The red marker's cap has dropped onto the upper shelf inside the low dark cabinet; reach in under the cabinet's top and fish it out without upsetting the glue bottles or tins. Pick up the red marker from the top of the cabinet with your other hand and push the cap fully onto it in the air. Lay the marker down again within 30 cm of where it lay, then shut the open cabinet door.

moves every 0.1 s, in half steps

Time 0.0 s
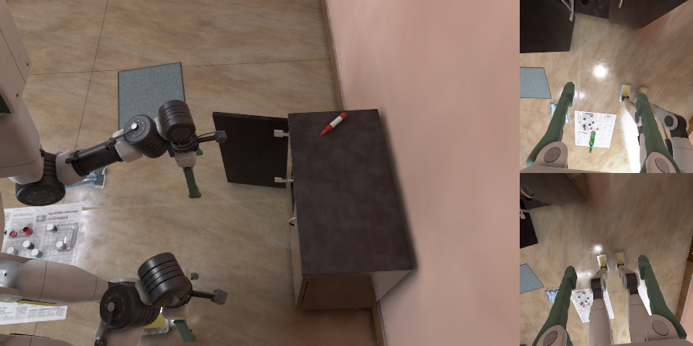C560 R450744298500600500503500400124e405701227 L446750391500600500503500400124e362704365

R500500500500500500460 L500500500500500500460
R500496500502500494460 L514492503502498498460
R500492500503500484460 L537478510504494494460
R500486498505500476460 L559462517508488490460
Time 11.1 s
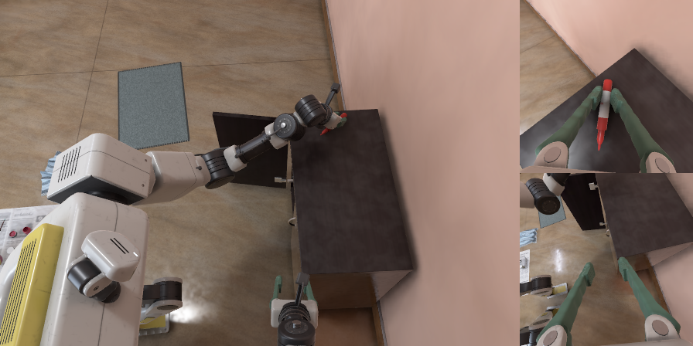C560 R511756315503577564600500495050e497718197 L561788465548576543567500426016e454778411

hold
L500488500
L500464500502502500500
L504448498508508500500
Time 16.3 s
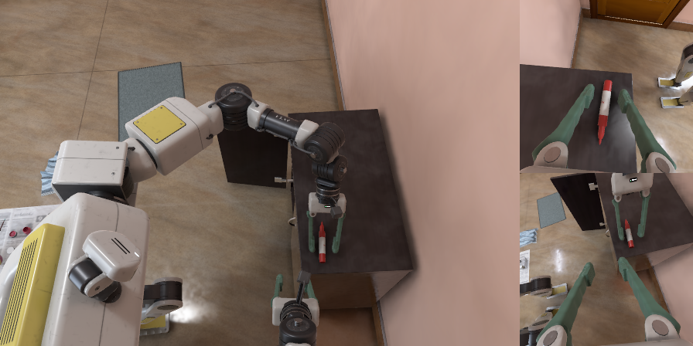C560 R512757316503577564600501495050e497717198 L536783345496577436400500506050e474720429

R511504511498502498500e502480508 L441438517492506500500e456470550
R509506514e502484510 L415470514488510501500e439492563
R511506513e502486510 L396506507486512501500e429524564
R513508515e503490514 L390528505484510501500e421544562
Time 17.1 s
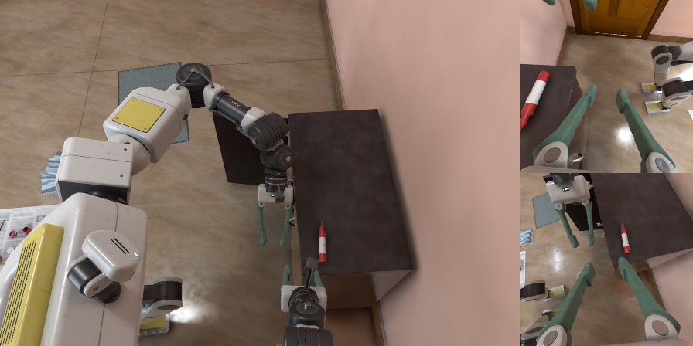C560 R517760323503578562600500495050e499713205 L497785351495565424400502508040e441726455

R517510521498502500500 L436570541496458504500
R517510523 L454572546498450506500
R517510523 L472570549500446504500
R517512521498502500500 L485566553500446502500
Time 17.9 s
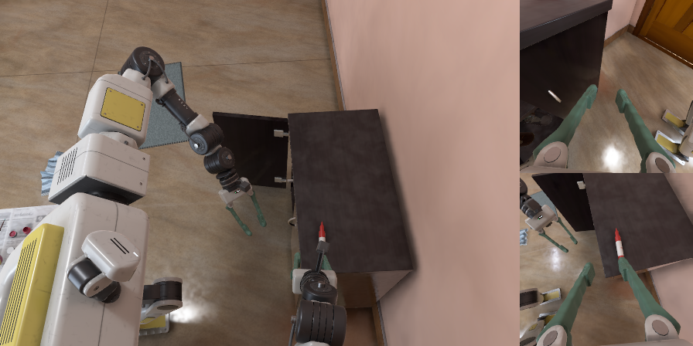C560 R525765333504580560600500494050e500712217 L487811373546562436419499441040e405719465

R517510521498502500500 L526532573491460482500
R517510521 L534524574491464478500
R517510521 L538520576491466476500
R517508521 L540518576491466476500
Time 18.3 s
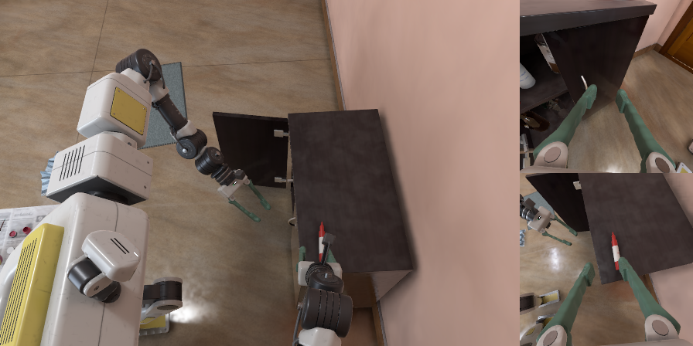C560 R528767337504580560600500493050e500712223 L493817389569550448438505422040e403721465

R515510521498502500500 L542516576489466477500
R515510521 L542516578489468475500e518554491
R515510519498500498500 L542516576491468474500e523562487
R515508517498500498500 L544514576491468474500
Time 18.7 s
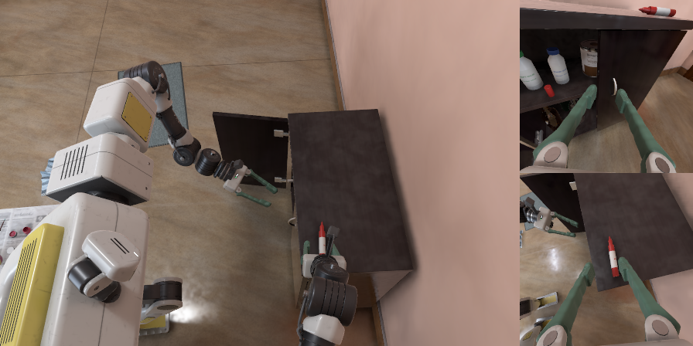C560 R532769342504581558600500493050e500712229 L502821406587533463459507409040e406732463

R513506515 L542516576491466474500
R509506514 L540516576489466475500
R509506512 L540516574489466475500
R508506510 L540516574491468476500
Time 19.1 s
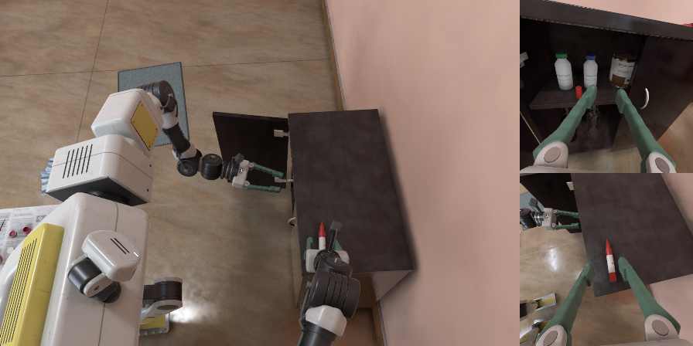C560 R534770345505581558600500493050e500711234 L510824423598515483482505402040e409748457

R506504510498502500500 L537514568491470476500
R506504510 L531510557491474480500
R506504510 L522508539493480486500
R504502506 L513504519
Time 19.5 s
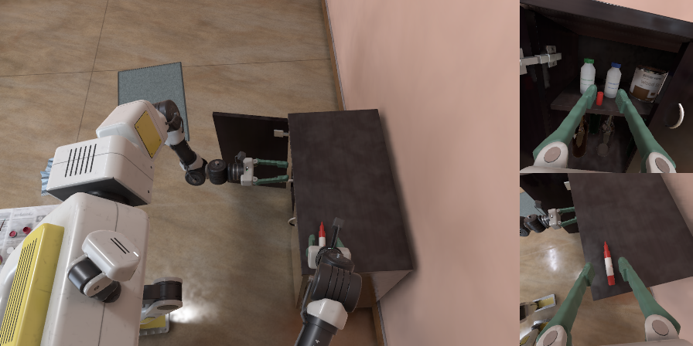C560 R535771347505582557600500492050e500711237 L515827435600501500500500400040e411762450

hold
L502498500500498500500
hold
R500504500 L504504500
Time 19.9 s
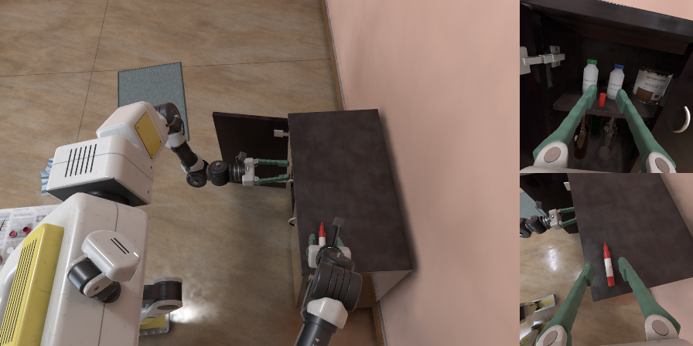C560 R536771347505582557600500492050e499711237 L516827436600500502502500400040e411762449

R500520504 L520522501
R500538508 L538540502
R500550510 L556552503
R502550510 L564554505
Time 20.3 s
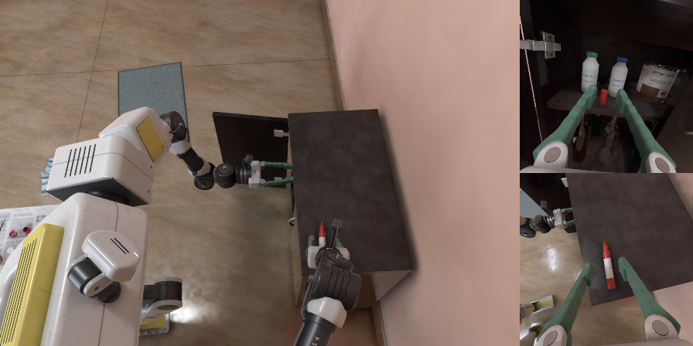C560 R536778348505582557600500492050e499715239 L524834436600500502502500400040e415770444

R502544508 L562540503
R500538508e498514506 L556524503
R500532506 L552510503
R500528506 L544506502
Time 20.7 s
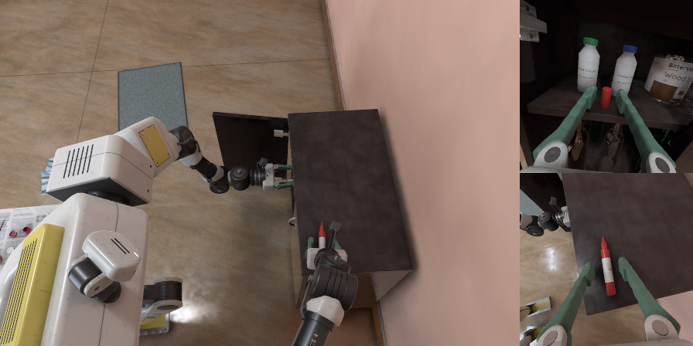C560 R536786350505582557600500492050e499719240 L536840437600500502502500400040e422778435

R500516504 L526502501
hold
R500504500
hold
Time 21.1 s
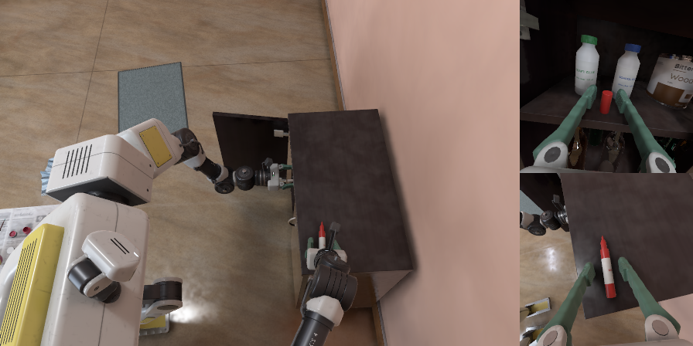C560 R536788351505582557600500492050e498720241 L539840437600500502502500400040e424778434

L500502500500500500494
L500500500
hold
hold
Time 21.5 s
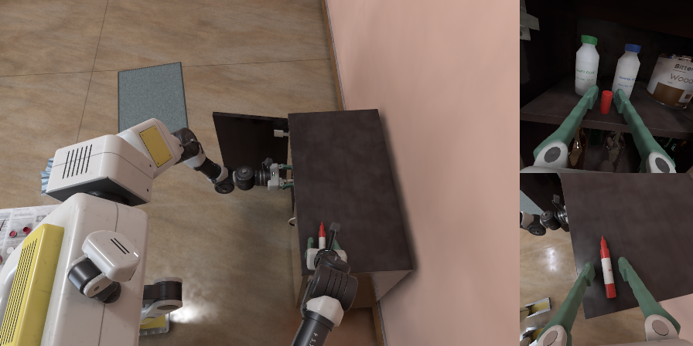C560 R536788351505582557600500492050e498720241 L539840437600500502502500400034e424778434

L500500500
R500504500500500500490 L500500500500500500466
R500504500500500500490
R500504500500500500490
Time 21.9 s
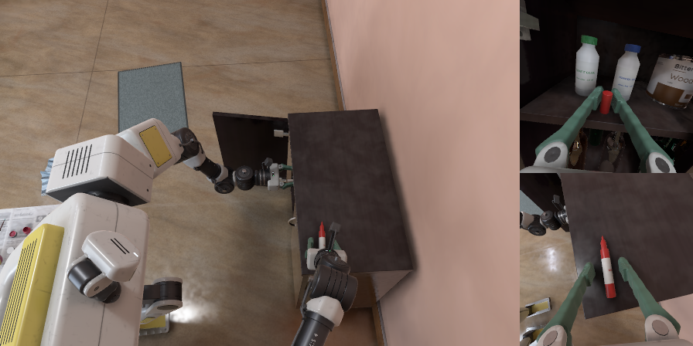C560 R536788351505582557600500492046e499720241 L539840437600500502502500400007e424778434

hold
R502502500500500500460
hold
R500502500
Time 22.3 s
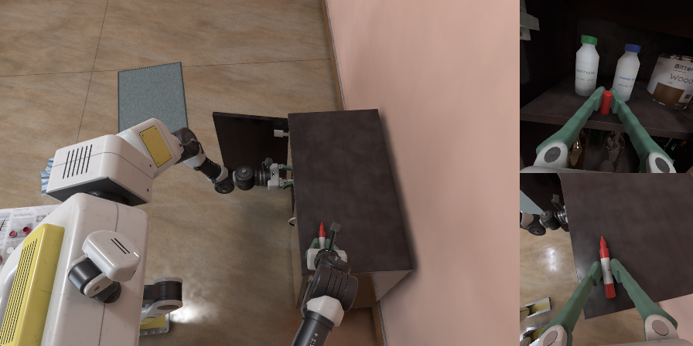C560 R536788350505582557600500492018e498720241 L539840437600500502502500400006e424778434

hold
hold
hold
R500494500 L492492500
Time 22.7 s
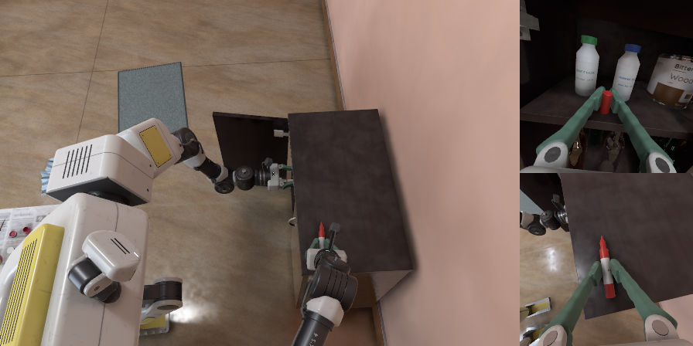C560 R536789350505582557600500492016e498720241 L539840437600500502502500400006e424778434

R500484500 L482478499
R500476500500500498500 L466470500
R500474502 L448474499
R500474502 L428478498e464470534
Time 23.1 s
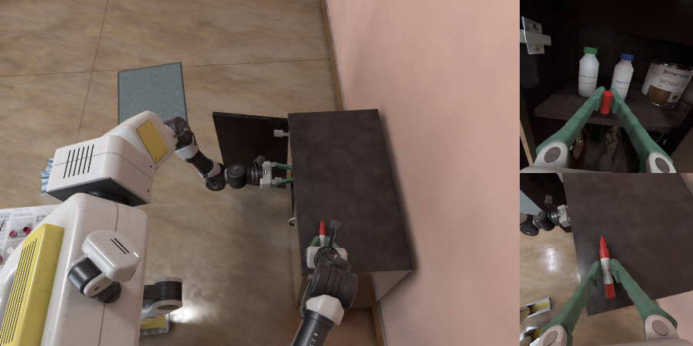C560 R536784351505582557600499492016e499718241 L530835437600501503503500400006e418772441

R500474504502500498500 L408480496e458468532
R502472506504500496500 L398472493498504498500e446464535
R502472506506500496500 L401456485494508498500e432456539
R502474508506498494500 L417436476490514498500e430440543
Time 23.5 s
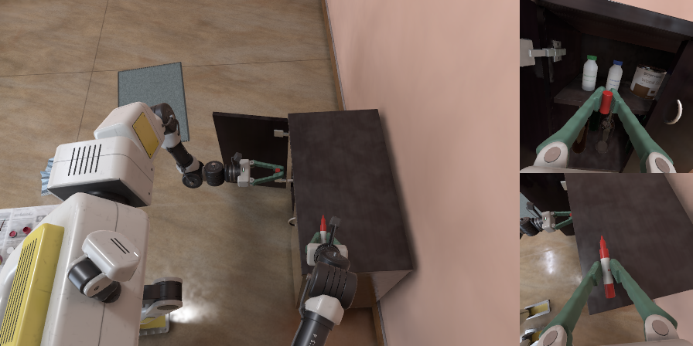C560 R536778352508580560600497492016e499716239 L509827434600501499499497400006e407763449

R502474510508498494500 L434418467486520499500e446424545
R505476514510500492500 L448408460484522499500
R505482514511500489500 L454404458484524499500
R507484516511500487500 L460402458482524497500
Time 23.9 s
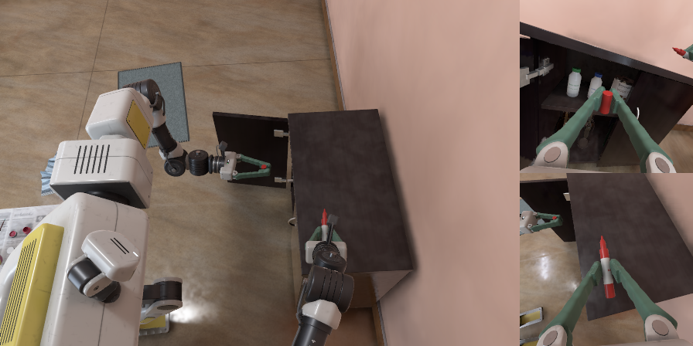C560 R537773355513575565599490492016e499716236 L498808426599501484485486402006e399745459

R505484518513500487500 L468400456478524497500
R505484518513500487500 L484398453474522497500
R505486518513500487500 L502398450470520495500
R507486518513500487500 L524402451466518494500
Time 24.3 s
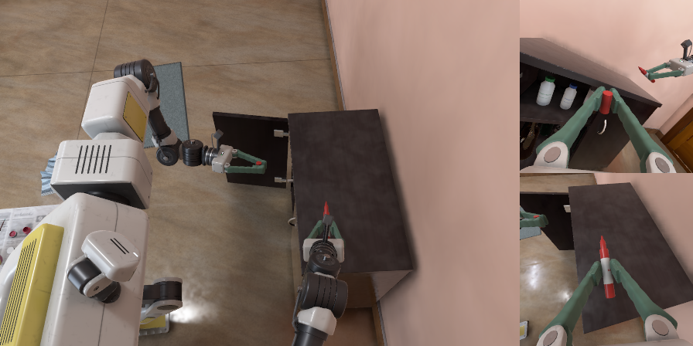C560 R538770359519567572598482491016e500720233 L496786416596494471471467410006e398728464

R507486518513500487500 L546410454464514494500
R505486518513498487500 L566420455462508494500
R505486518513498487500 L578432458462504494500
R505486518513500487500 L586440464462500494500
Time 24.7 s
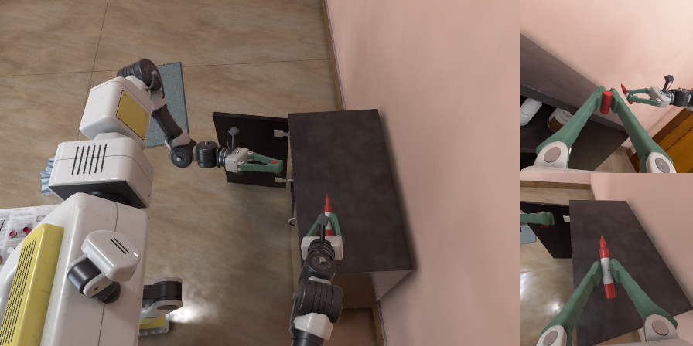C560 R540767362524558578596473490016e499724230 L510770407593481469464445425006e401729463

R505488518513500487500 L590444466462500494500e531558486
R505488516511500487500 L592446463462500496500
R505488514511500489500 L592446463462498496500
R505490512510500492500 L590448466464498496500
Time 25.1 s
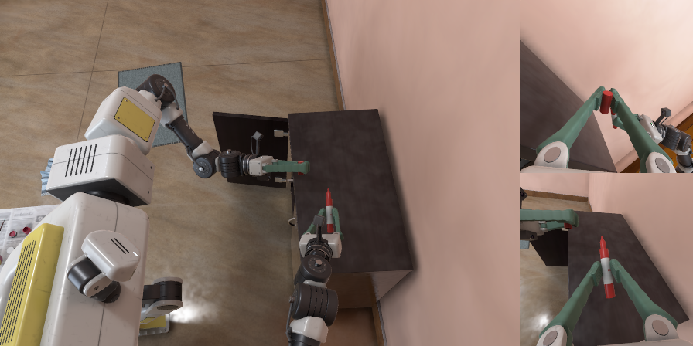C560 R541764366529549582593467487016e499728229 L530758399592469477462427443006e409743459

R504492510508500494500 L589450468464498496500
R502492508506500494500 L579458472468500498500
R500492508506500494500 L559468479476500499500e547538472
R500496506506500496500 L535480488486498499500e533520482
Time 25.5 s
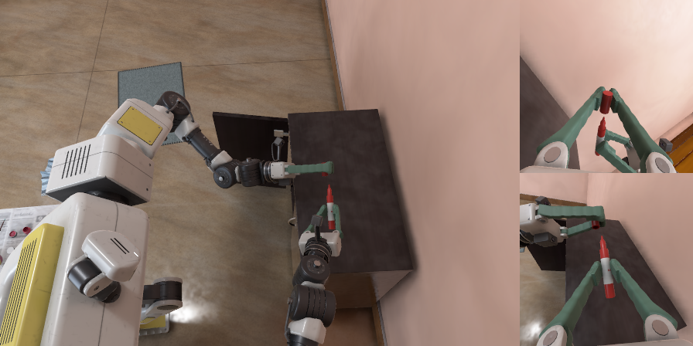C560 R541762368531544584592463485016e498730228 L544749393591463484460418460006e419755452

R500498504 L516494495e516508493
Le502504498
hold
hold
hold
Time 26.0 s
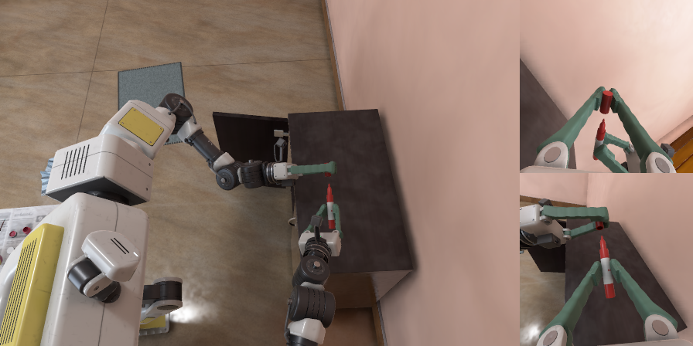C560 R541762368531543585592463485016e498731228 L545749393592463485460417460006e421756451

R500500500
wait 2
R500498506498500500500 L500504496
R501498512 L500506494
R499498514498502500500 L500506492
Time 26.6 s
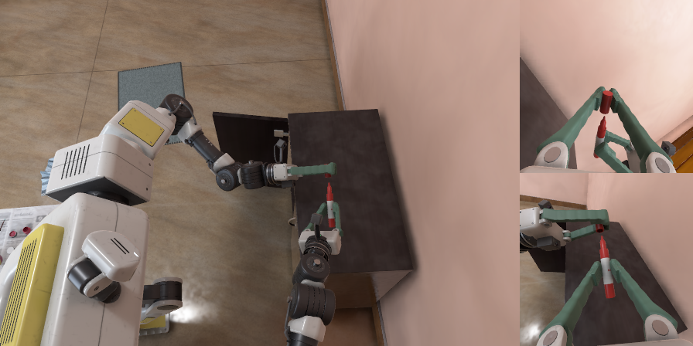C560 R541762369531544584592463485016e498731230 L545749393592463485460417460006e421757451

R499498512498502500500e503484516 L500504492
R499496514e501486516 L500504490
R499494516 L500506490
R499492516 L501506488
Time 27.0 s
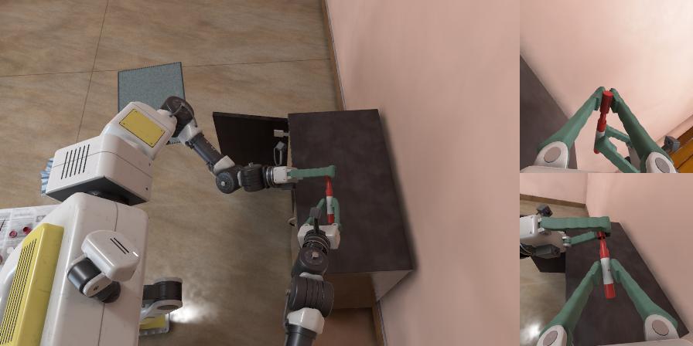C560 R541761372532544584592463485016e498729233 L545750391592463485460417460006e422759450

R501492516 L501506488
R501492516 L500504490
R501492514 L500504492
R501492512 L500504490
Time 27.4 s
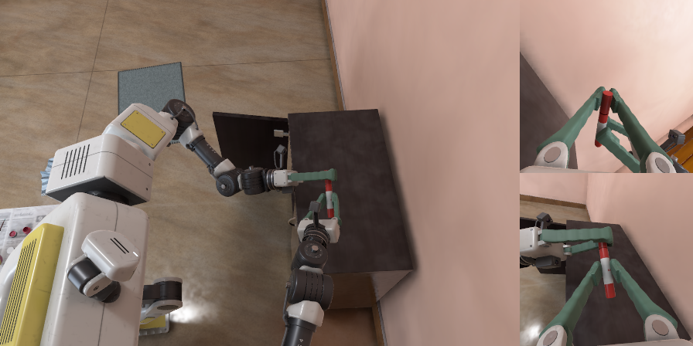C560 R541760375532545584592463485016e498727237 L545751389592463486460418460006e422760448

R499492514 L499506488500502502500
R497490518 L499508486
R497486522502500500500 L497510482
R497484524 L497512480
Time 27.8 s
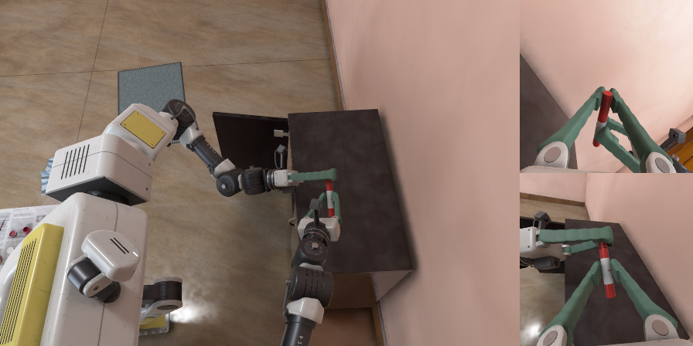C560 R541760376532546583592463485016e498727238 L546751389592463486460418460006e423760448

R495484524 L497512478
R495484524 L497514476
R493482524
R493482526
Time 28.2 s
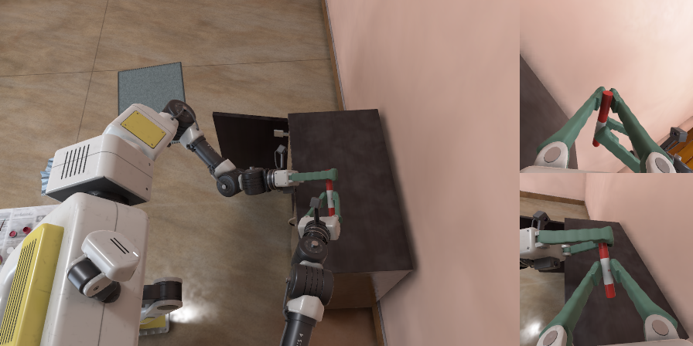C560 R542760376533547582592463485016e498726239 L546751389592462486460418459006e423761448

hold
R495484522
R495486518 L495514480
R495488514 L495512482
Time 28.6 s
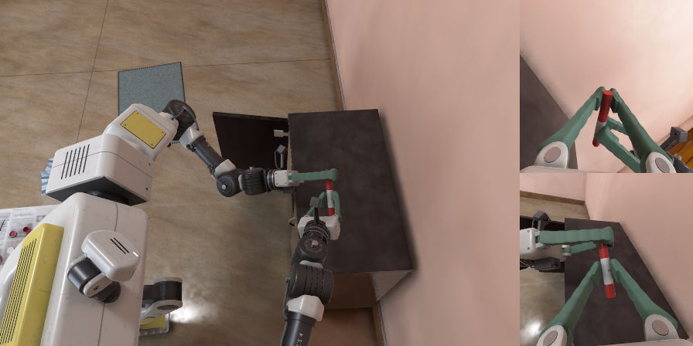C560 R541760376532547582592463485016e498726239 L546751389592462486460418459005e423761448

R496488510 L495510486
R496490510 L497510488
hold
hold
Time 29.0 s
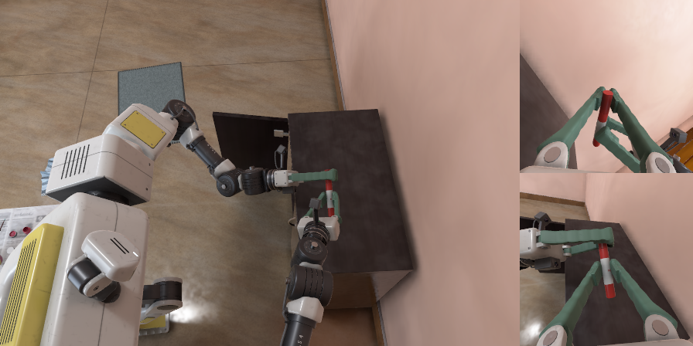C560 R541760376532546583592463485016e498727238 L546751389592463486460418460005e423761448

hold
R498492508 L498508490
R498492504 L498508492
R498494502 L498506496
R500496498 L498504498
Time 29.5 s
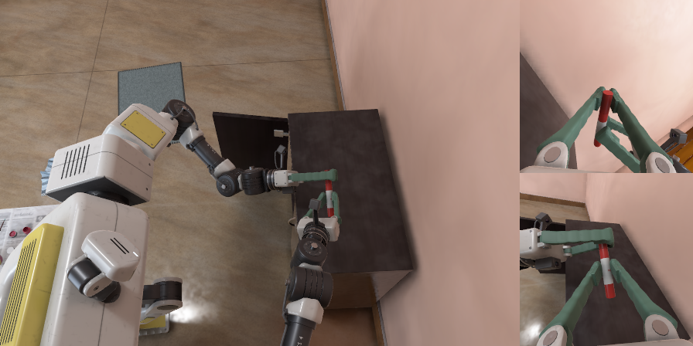C560 R541760376532545583592463485016e498727238 L546751388592463486460417460005e422761448

R500498498 L498504500
R502500496 L498502502
L498502502
hold
hold
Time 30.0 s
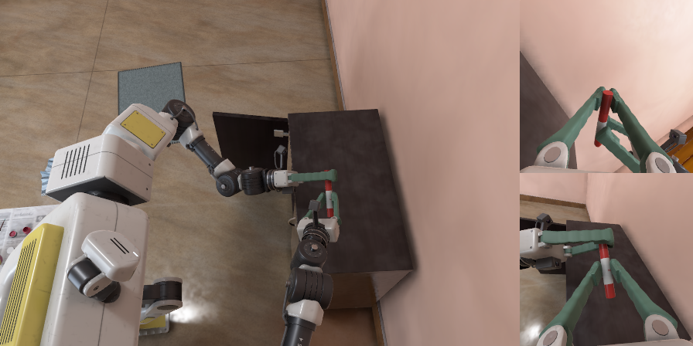C560 R541760376532545584592463485016e498728237 L546751388592463485460417460005e422761448

L498502502500500500522
hold
hold
hold
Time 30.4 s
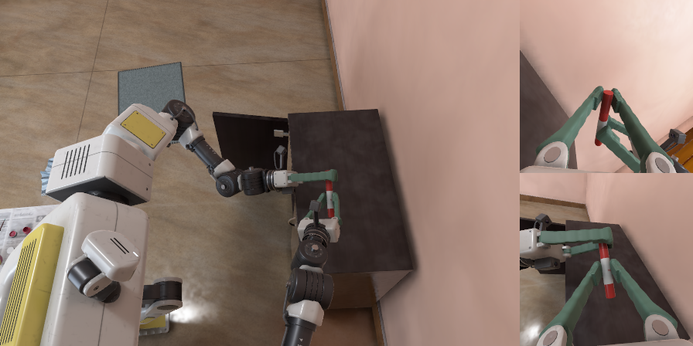C560 R541760375532545584592463485016e498728237 L545751388592463486461417460020e422761448

hold
hold
L496502500
L488506501
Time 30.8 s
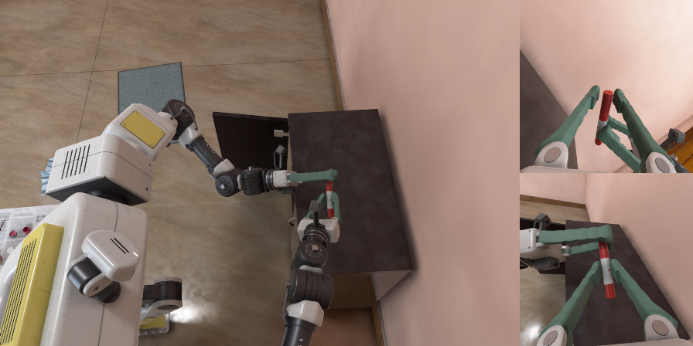C560 R541760375532545584592463485016e498728237 L545752389592463485460417460028e422761448

L482510499500502500500
L482510499
L488508501
hold
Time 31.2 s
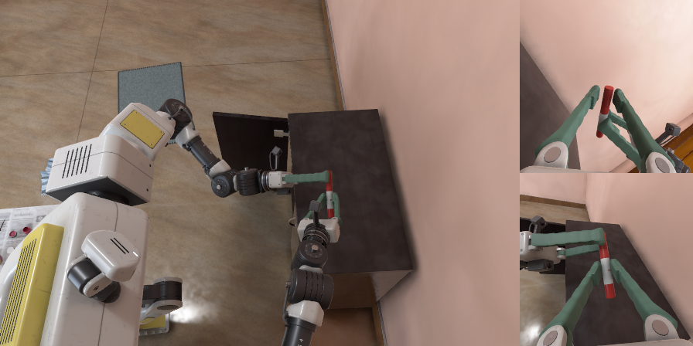C560 R541760375532545584592463485016e498728237 L542754389592463485460417461028e420760449

hold
L500500500500500500472
hold
hold
hold
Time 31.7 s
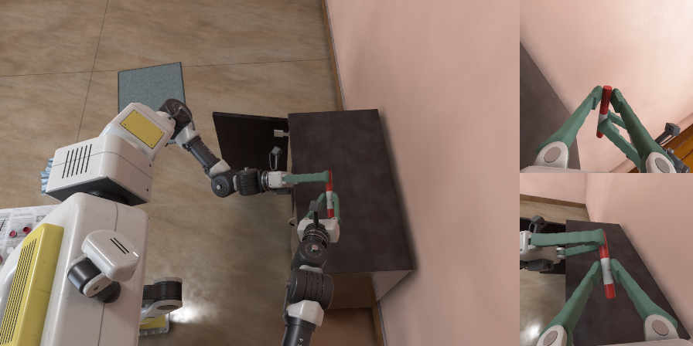C560 R541760375532545584592463485016e498728237 L542753389592463485460417461018e420760449

hold
hold
hold
hold
R500498500500500500529
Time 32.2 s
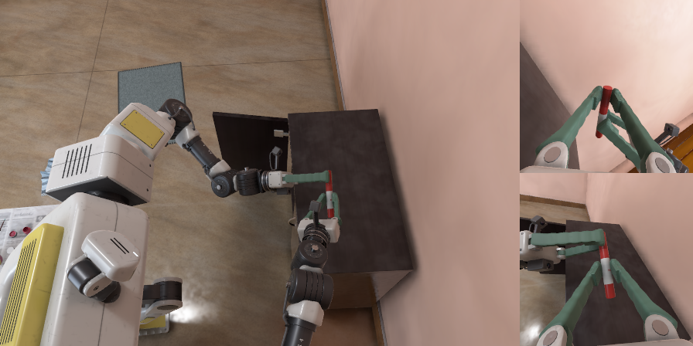C560 R541760375532545584592463485016e498728237 L542753389592463485460417461016e420760449

hold
hold
hold
hold
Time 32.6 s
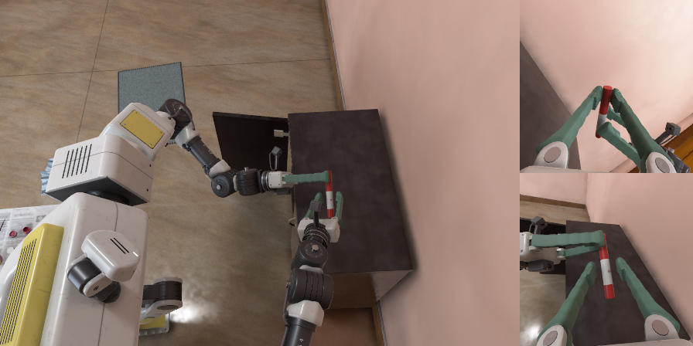C560 R541760375532545584592463485045e498728237 L542754389592463485460417461016e420760449

hold
R495496488 L500496510500500502500
R486484467e506490464 L502492532502500508500
R477472443500502500500e509486439 L502494542503500518500
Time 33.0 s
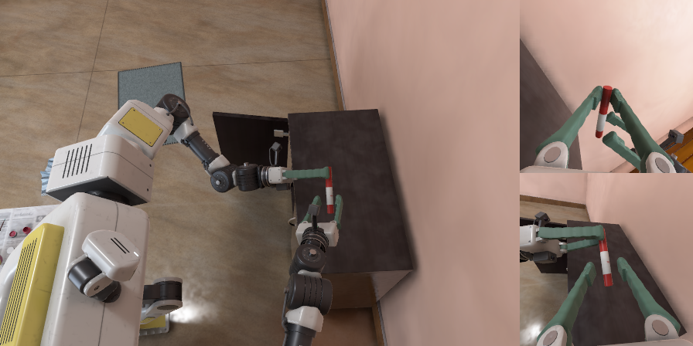C560 R539757371532545584591463485045e499727233 L542753393593467484464416460016e418757451

R470466423500506500500e506488424 L506506538505500528500
R464468414500510500500e502492418 L508518532506500534500
R460470410500516500500e500490418 L508520532506500538500
R455476408500522500500e496490428 L505522530506500540500
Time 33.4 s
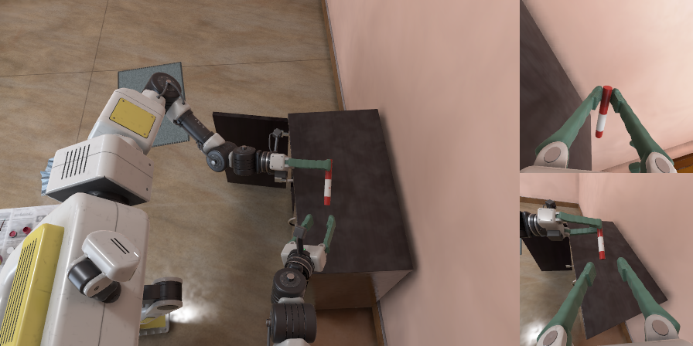C560 R531751352541544580589462476045e499725216 L543756400598492484485411456016e414741459

R455480406500524500500e495486436 L505522530508502540500
R457480408500524502500 L508520532508502538500
R460482412498522502500 L506522532506500538500
R466484426498520500500 L505522530506500538500
